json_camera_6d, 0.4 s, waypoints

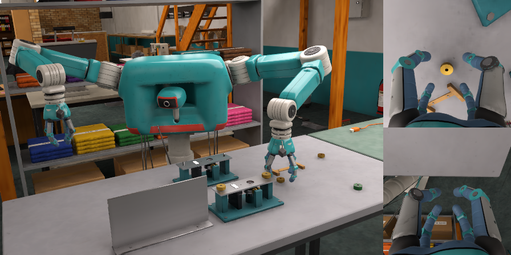R -423 43 1216, 6 96 27, -95 -3 31, 34, tips 0 -24 123, 24 0 123, 0 24 123, -24 0 123. L 287 150 1211, 5 96 28, -83 20 -53, 75, tips 0 43 123, 45 0 123, 0 -45 123, -45 0 123. Camera 522, -5 -96 -28
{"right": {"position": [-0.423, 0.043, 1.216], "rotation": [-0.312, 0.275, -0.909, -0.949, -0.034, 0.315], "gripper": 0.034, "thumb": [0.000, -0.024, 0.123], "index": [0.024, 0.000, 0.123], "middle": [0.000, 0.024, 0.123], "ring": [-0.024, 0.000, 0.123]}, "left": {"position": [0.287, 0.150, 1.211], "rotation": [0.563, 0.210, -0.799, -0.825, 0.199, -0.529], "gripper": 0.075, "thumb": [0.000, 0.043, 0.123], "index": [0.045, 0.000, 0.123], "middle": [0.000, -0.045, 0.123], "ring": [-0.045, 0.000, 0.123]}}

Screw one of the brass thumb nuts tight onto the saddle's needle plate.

{"right": {"position": [-0.422, 0.043, 1.217], "rotation": [-0.315, 0.287, -0.905, -0.948, -0.042, 0.317], "gripper": 0.034, "thumb": [0.000, -0.024, 0.123], "index": [0.025, 0.000, 0.123], "middle": [0.000, 0.023, 0.122], "ring": [-0.024, 0.000, 0.123]}, "left": {"position": [0.288, 0.165, 1.216], "rotation": [0.562, 0.209, -0.800, -0.826, 0.199, -0.528], "gripper": 0.049, "thumb": [0.000, 0.032, 0.123], "index": [0.030, 0.000, 0.123], "middle": [0.000, -0.031, 0.123], "ring": [-0.030, 0.000, 0.123]}}
